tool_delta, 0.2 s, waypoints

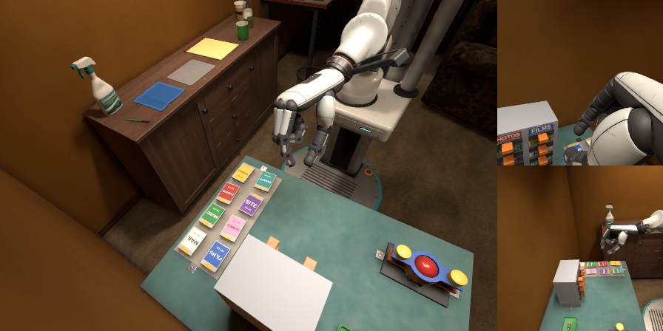R 82 399 332, -12 80 -58, -92 -30 -23, 10, tips 22 43 175, 23 87 176, 9 62 104, -14 57 93, -30 56 84. Base. Camera 719, -5 78 62, 100 7 0

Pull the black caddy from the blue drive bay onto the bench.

R486516521493495522508t499495501i499509502m500500502r500501500l500500501
